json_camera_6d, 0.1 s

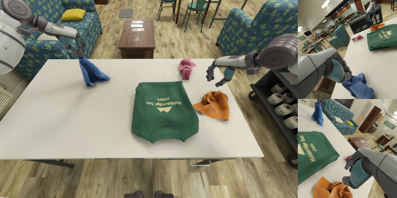R 336 -94 603, 0 58 82, -50 -71 50, 26, tips 22 35 153, 30 82 154, 6 81 154. L -384 -256 658, 10 55 83, -87 45 -20, 0, tips 21 -50 154, 30 -62 155, 6 -62 156. Base. Head 0 55. Camera 1422, 0 -57 -82
{"right": {"position": [0.336, -0.094, 0.603], "rotation": [-0.866, 0.407, -0.292, -0.501, -0.708, 0.498], "gripper": 0.026, "thumb": [0.022, 0.035, 0.153], "index": [0.030, 0.082, 0.154], "middle": [0.006, 0.081, 0.154]}, "left": {"position": [-0.384, -0.256, 0.658], "rotation": [0.485, 0.702, -0.521, -0.869, 0.454, -0.197], "gripper": 0.000, "thumb": [0.021, -0.050, 0.154], "index": [0.030, -0.062, 0.155], "middle": [0.006, -0.062, 0.156]}, "base": [0.000, 0.000, 0.000], "head": [-0.001, 0.961]}

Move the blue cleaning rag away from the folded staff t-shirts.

{"right": {"position": [0.336, -0.094, 0.603], "rotation": [-0.866, 0.407, -0.291, -0.501, -0.708, 0.498], "gripper": 0.026, "thumb": [0.021, 0.034, 0.153], "index": [0.030, 0.082, 0.154], "middle": [0.006, 0.082, 0.154]}, "left": {"position": [-0.409, -0.235, 0.676], "rotation": [0.461, 0.698, -0.548, -0.877, 0.452, -0.163], "gripper": 0.000, "thumb": [0.022, -0.068, 0.148], "index": [0.029, -0.051, 0.151], "middle": [0.006, -0.056, 0.152]}, "base": [0.000, 0.000, 0.000], "head": [-0.001, 0.959]}
